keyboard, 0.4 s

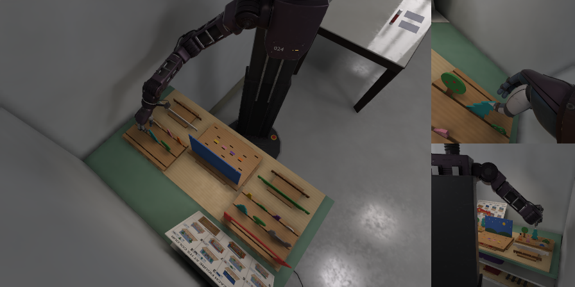R -315 929 521, -3 100 -4, -63 -5 -77, 17, tips 12 24 105, 19 54 106, 5 54 105, -8 34 56, -17 33 50. Base. Camera 1953, 0 90 43, 100 0 0

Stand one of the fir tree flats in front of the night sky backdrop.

> f11
